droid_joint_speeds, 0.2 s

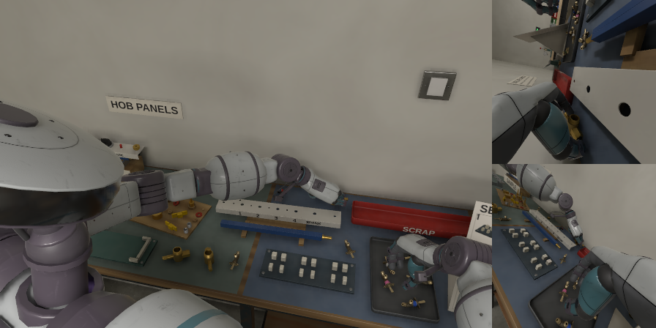R joints 62 64 -54 98 90 -48 -23, 700 -322 102, 3 12 -99, 70 70 11, 39, tips 21 28 153, 30 88 154, 6 88 155. L joints 76 17 -68 55 82 -31 -82, 964 -13 20, 66 0 -75, -3 100 -3, 39, tips 21 -17 153, 21 -98 154, 8 -54 92. Torso joints 527. Base. Camera -62 -386 954, 66 47 -59, 56 -83 -3

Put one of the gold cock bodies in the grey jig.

[0.00, 0.00, 0.00, 0.00, 0.01, 0.00, -0.01, 0.67, 0.000, 0.000, 0.000, 0.000, 0.000, 0.000, 0.000, 0.000, 0.000, 0.00, 0.00, 0.00, 0.00, 0.00, 0.00, 0.00, 0.69, -0.005, -0.009, -0.001, 0.000, 0.010, 0.000, 0.000, 0.000, 0.000, 0.000, 0.000, 0.000, 0.00]
